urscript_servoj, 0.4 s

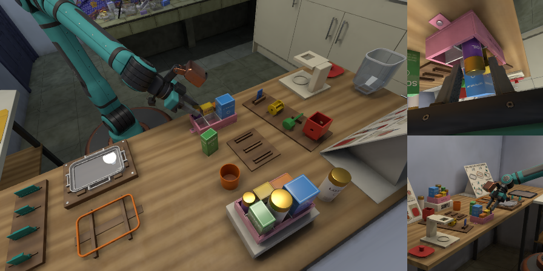R joints -24 -16 130 44 44 -72, 480 300 878, 23 62 -75, -93 36 1, 40. Camera 1004 114 1361, -61 24 -76, 46 88 -10
servoj([-0.4140, -0.2809, 2.2632, 0.7635, 0.7602, -1.2527])
rq_move(162)

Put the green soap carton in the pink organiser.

servoj([-0.3955, -0.3172, 2.1898, 0.6991, 0.8534, -1.1692])
